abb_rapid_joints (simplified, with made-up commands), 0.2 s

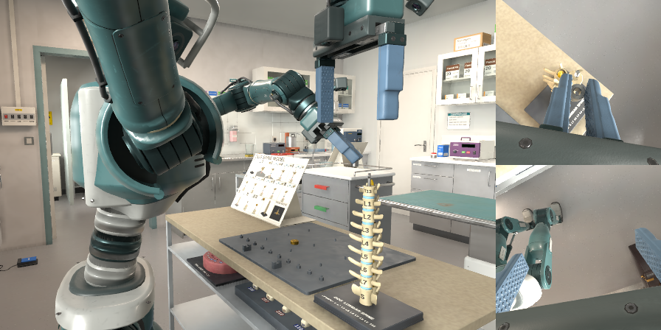R joints 28 121 3 118 -49 104 -155, 257 -384 1255, 0 0 -100, 0 -100 0, 110. L joints 111 12 -92 105 -105 57 56, 439 -139 1180, 47 -53 -71, -75 -66 0, 15. Torso joints 452. Base. Camera 3 -739 1233, 32 94 -10, 95 -32 -1
T_ROB_R: MoveAbsJ [28.5,121.1,2.5,117.6,-48.9,103.9,-154.6], v10, fine, tool0;
T_ROB_R: g_MoveTo 110.0;
T_ROB_L: MoveAbsJ [111.2,11.5,-92.3,105.2,-105.3,56.9,56.2], v10, fine, tool0;
T_ROB_L: g_MoveTo 14.8;
Set_torso [452.2];
Set_base [0.0,0.0,0.0];

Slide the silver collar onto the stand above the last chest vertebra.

T_ROB_L: MoveAbsJ [110.5,9.1,-92.4,101.0,-104.9,56.3,54.2], v100, fine, tool0;
T_ROB_L: g_MoveTo 12.3;
Set_base [-0.1,-0.1,0.0];
